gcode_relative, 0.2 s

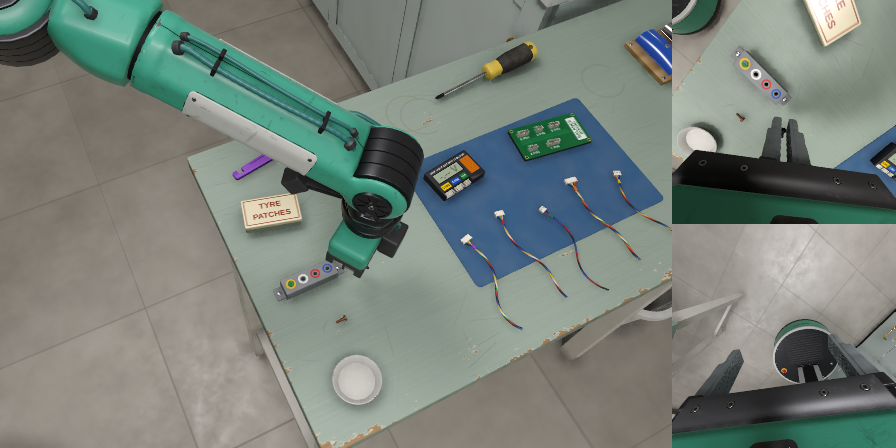R 563 95 207, 0 0 -100, 0 -100 0, 110. L 538 648 54, -6 1 -100, 17 98 0, 8. Camera 592 300 770, -12 47 -87, 95 32 5

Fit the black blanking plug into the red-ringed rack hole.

T1 G91 G1 X0.0 Y0.1 Z0.0
T2 G91 G1 X-0.9 Y-6.7 Z1.8 A1.7 B8.8 C-11.4 S8.7
